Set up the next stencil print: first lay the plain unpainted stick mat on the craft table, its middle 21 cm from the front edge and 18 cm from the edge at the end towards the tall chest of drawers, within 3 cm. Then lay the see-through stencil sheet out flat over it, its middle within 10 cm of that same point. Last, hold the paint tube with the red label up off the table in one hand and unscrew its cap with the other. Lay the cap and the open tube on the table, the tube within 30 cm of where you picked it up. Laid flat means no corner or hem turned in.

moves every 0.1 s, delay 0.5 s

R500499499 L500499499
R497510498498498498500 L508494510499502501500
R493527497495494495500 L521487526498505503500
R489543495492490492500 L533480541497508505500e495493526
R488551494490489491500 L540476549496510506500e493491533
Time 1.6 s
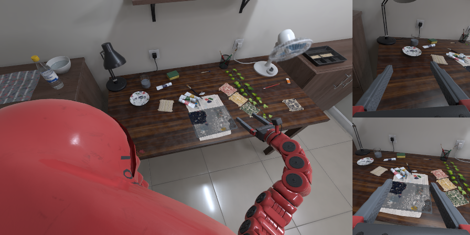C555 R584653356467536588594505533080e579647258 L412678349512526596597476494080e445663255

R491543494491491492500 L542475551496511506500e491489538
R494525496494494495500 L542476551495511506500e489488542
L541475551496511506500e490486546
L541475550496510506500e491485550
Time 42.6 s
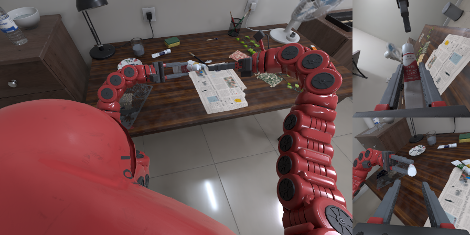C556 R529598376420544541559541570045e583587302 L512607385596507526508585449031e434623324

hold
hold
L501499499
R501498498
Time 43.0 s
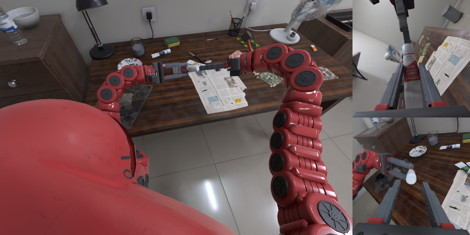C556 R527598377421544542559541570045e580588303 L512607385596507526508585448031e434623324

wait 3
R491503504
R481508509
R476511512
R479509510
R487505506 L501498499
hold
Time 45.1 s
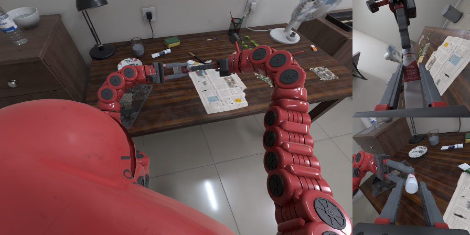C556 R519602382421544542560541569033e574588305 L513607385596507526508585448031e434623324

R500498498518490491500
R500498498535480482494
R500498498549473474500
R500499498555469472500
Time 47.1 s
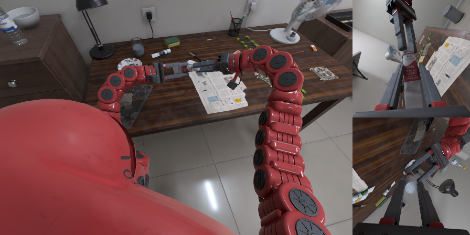C556 R520602381420544542440437452025e573592307 L513606385596506526509585448031e434624324

R500498498557469470500
R500498498557468470500
R501497499556468470500
R500497498556468470500
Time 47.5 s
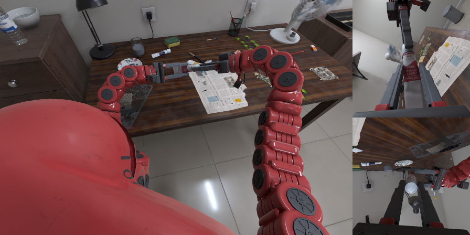C556 R520602381421544542455503411025e572592307 L513606385596506526509585448031e434624324

R500498498556469471500
R500498498554470472500
R500498498539478480500
hold
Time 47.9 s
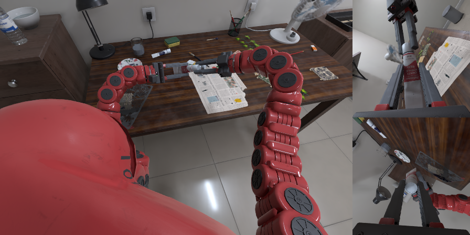C556 R520602381421544542499567426025e572592307 L513606385596506526509585448031e434624324

hold
hold
hold
hold
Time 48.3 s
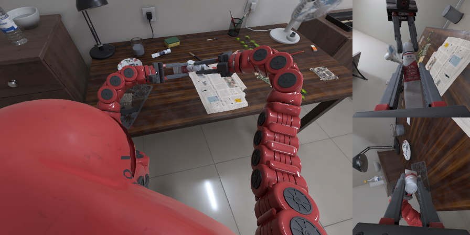C556 R520602381421544543537590477025e572593307 L513606385596506526508585448031e434623324

R500498498500499500513 L500499499500500501509
hold
hold
R501499499500500500500
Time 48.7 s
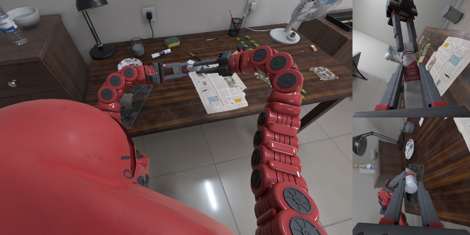C556 R520602381421544543544589489025e572593307 L513606385596506526509585448031e434623324

R501499499490506505500
R501499499473515514500
R501499498457524522500
R501499498448529527500
R501499498444531529500
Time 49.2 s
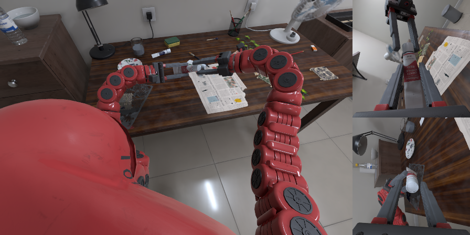C556 R520602381421544542544589490038e572592307 L513607385596507526508585448032e434623324

R500499499443532530500
R500498499443531530500
R500499498443531530500
R501499498443531530500e500500501
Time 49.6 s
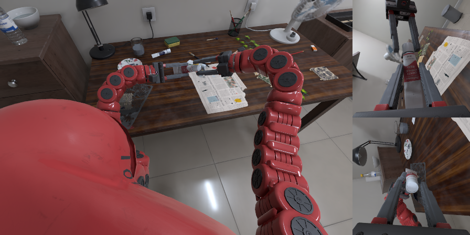C556 R520602381421544542525586456038e572592307 L513607385596507526508585448032e434623324

R500499498443532530500
R499499498443531529500
R499498499443531529500
R500498499444531530500
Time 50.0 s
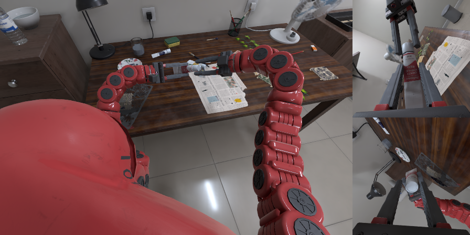C556 R520602381421544542471533410038e573591307 L513607385596507526508585448032e434623324

R501499499444532530500
R501499498443532530500
R500498498443531530500
R500498498443531530500
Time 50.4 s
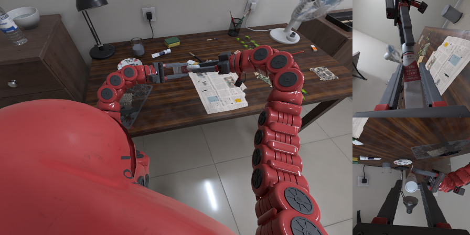C556 R520602381421544541443470424038e572592308 L513607385596507526508585448032e434623324

R500499499443531530500
R501499499443531530500
R500498498444531530500
R500498498453526524500
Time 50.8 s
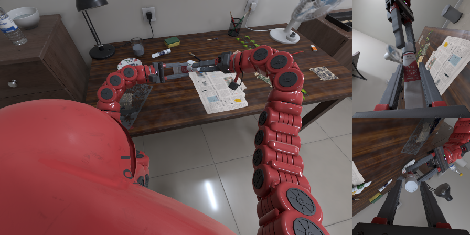C556 R520602381420544542449414493038e573592307 L513607385596507526508585448032e434623324

R501498498471517515500
hold
hold
hold
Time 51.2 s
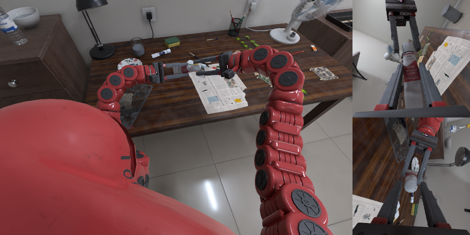C556 R520602381420544541483418555038e573591307 L513607385596507526508585448032e434623324

hold
R500499499500500500495
hold
hold
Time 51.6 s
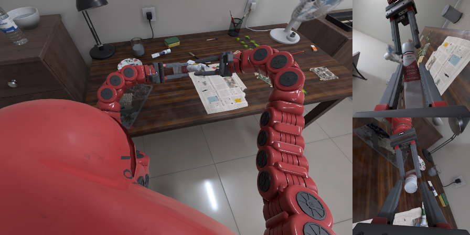C556 R520602381421544542509440580038e573591307 L513607385596507526508585448032e434623324

R500498498500500500495
hold
R500498498500500500495
hold
R500498499500500501495
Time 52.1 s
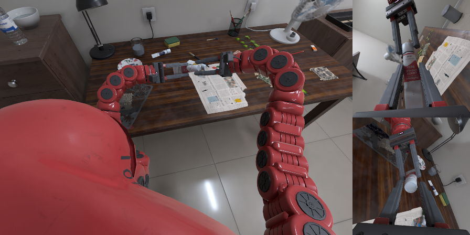C556 R520602381421544542509440580033e573591307 L513607385596507526508585448032e434623324

hold
hold
R500498499504498498500
R500498499519490490500
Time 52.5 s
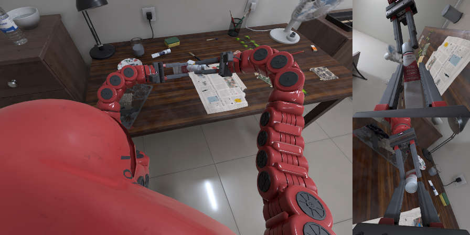C556 R520602381421544542509440580025e573591307 L513607385596507526508585448032e434623324

R500498499536480481500
R501498499549473475500
R500498498555470472500
R500498498557469471500
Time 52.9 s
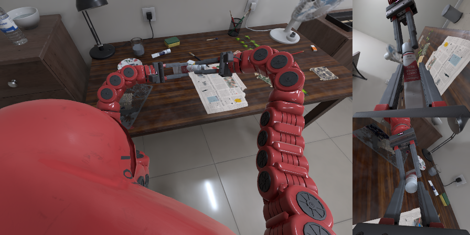C556 R520602381420544542509440580025e573591307 L513607385596507526508585448032e434623324

R500498498557469470500
R500498499557468470500
R500498499557468470500
R500498499557468471500
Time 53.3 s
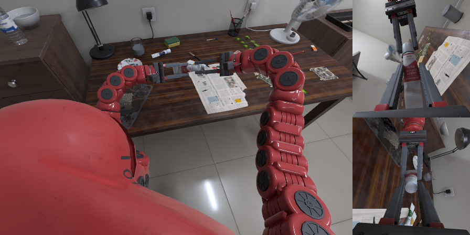C556 R520602381420544541479416550025e573591307 L513607385596507526508585448032e434623324

R500498498557469471500
R500498498557469471500
R500498498557469470500
R500498498557468470500
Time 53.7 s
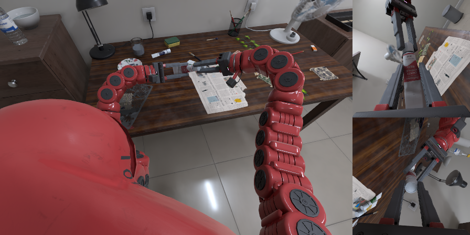C556 R520602381421544542444420479025e573591307 L513606385596506526509585448032e434623324

R500498498557468470500
R500498498557468470500
R501498499554470472500 L501499499
R503497498539479480500
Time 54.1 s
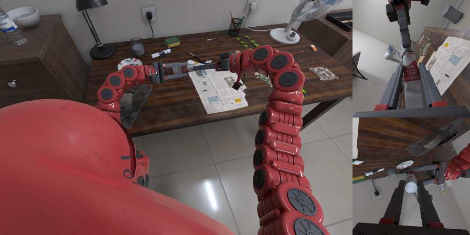C556 R520602381421544542444475421025e573592307 L513607385596506526508585448032e434623324

R505496497522489489500
R505496497508496496500
L500498499501500500500
hold
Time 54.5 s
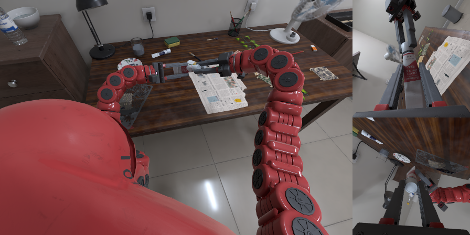C556 R520602381421545542480546413025e573592307 L513607385596507526508585448032e434623324

hold
hold
R506496495
R511494492
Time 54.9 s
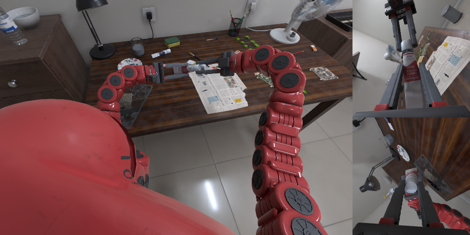C556 R521601380421544542500568427025e573592307 L513607385596507526508585448032e434623324

R516495487497503499500
R516498484494505499500 L500499499499499500500
R510505485489509497500 L496503505493496501500
R503513488485511497500 L491508512487492502500
